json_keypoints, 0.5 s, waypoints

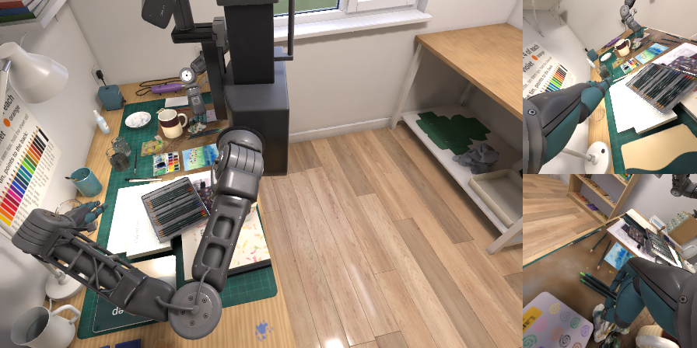R 289 -406 805, 3 -8 -100, -32 94 -9, 6, tips 17 32 107, 18 62 108, 6 43 74, -10 40 66. L 450 331 991, -1 0 -100, -35 94 0, 30, tips 56 -104 74, 27 -143 97, 4 -154 102, -18 -145 98. Base. Camera -42 733 1678, 4 -67 -75, -100 -1 -5
{"right": {"points": [285.7, -396.2, 924.2, 293.3, -418.2, 805.8, 285.1, -394.1, 803.6], "thumb": [17.1, 32.1, 106.7], "index": [17.8, 61.9, 107.8], "middle": [6.4, 43.4, 73.7], "ring": [-10.0, 40.4, 65.7]}, "left": {"points": [451.1, 331.5, 1111.2, 441.4, 354.7, 991.3, 458.7, 308.3, 991.1], "thumb": [55.9, -103.8, 74.0], "index": [26.6, -143.2, 97.1], "middle": [4.3, -153.6, 102.0], "ring": [-17.8, -144.8, 97.6]}, "base": [0.0, 0.0, 0.000]}

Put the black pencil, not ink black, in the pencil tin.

{"right": {"points": [283.0, -591.1, 916.7, 289.7, -617.7, 799.2, 283.5, -593.2, 796.1], "thumb": [17.1, 32.2, 106.7], "index": [17.8, 61.7, 107.6], "middle": [6.6, 44.0, 73.2], "ring": [-10.0, 40.4, 65.8]}, "left": {"points": [451.0, 331.3, 1111.2, 441.3, 354.7, 991.3, 458.6, 308.2, 991.1], "thumb": [56.0, -103.8, 74.0], "index": [26.6, -143.2, 97.2], "middle": [4.4, -153.5, 101.4], "ring": [-17.6, -145.0, 97.1]}, "base": [-0.2, 0.0, 0.000]}
